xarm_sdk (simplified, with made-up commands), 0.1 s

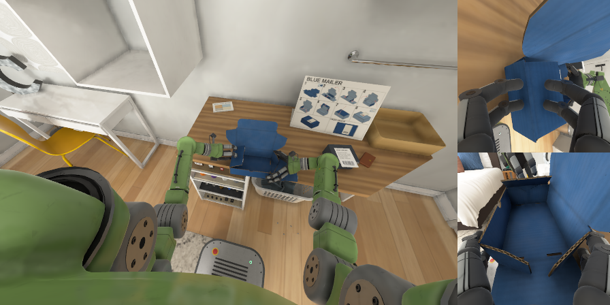R 561 -116 31, 0 91 -41, 100 -2 -3, 126, tips 18 -84 141, 18 84 140, -18 84 141, -18 -84 141. L 561 79 70, 41 -71 -57, -12 -66 74, 30, tips 18 23 131, 18 -23 131, -18 -23 130, -18 23 131. Base. Camera 104 -32 725, 57 17 -81, 24 -97 -3
right.set_servo_cartesian([560.9, -116.3, 30.8, -175.6, -65.5, 85.0])
right.set_gripper_position(850)
right.move_thumb(17.9, -83.9, 140.6)
right.move_index(18.4, 84.0, 140.3)
right.move_middle(-18.4, 83.8, 141.0)
right.move_ring(-18.4, -84.0, 140.5)
left.set_servo_cartesian([561.2, 79.5, 70.4, 127.4, -20.9, 14.7])
left.set_gripper_position(201)
left.move_thumb(18.4, 22.7, 131.0)
left.move_index(18.4, -23.1, 130.6)
left.move_middle(-18.4, -23.0, 130.5)
left.move_ring(-18.4, 23.3, 131.0)
base.move(0.0, 0.0, 0.0)

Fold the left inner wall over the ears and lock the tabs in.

right.set_servo_cartesian([561.0, -115.9, 30.3, -175.8, -65.4, 85.1])
right.set_gripper_position(847)
right.move_thumb(17.8, -82.4, 141.4)
right.move_index(18.4, 81.7, 142.3)
right.move_middle(-18.4, 83.5, 140.7)
right.move_ring(-18.4, -83.6, 141.3)
left.set_servo_cartesian([561.2, 79.4, 69.9, 127.4, -20.9, 14.7])
left.set_gripper_position(199)
left.move_thumb(18.4, 23.2, 131.0)
left.move_index(18.4, -23.3, 131.1)
left.move_middle(-18.4, -23.3, 130.6)
left.move_ring(-18.4, 23.7, 131.3)
base.move(0.2, 0.0, 0.0)
